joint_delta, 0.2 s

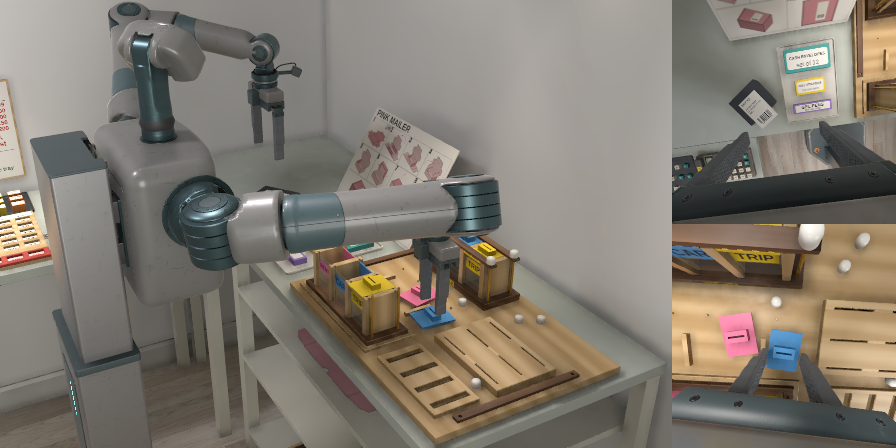R joints 98 30 -115 103 -88 68 -104, 592 -143 70, 0 0 -100, -9 -100 0, 58. L joints -22 115 24 120 110 -79 38, 455 445 269, 0 0 -100, 0 -100 0, 128. Torso joints 701. Base. Camera -305 -1423 1040, 41 80 -45, 89 -46 -1

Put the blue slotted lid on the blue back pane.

R497500499500496497501500 L499500500500500500500500 B500500500
